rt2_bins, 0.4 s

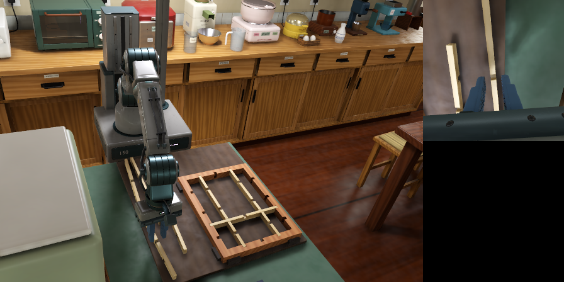R 685 -96 854, 0 0 -100, 8 -100 0, 23. Base. Camera 1312 -317 1627, -72 40 -56, 41 91 12

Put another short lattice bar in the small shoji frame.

0 128 128 111 129 128 128 201 128 128 128
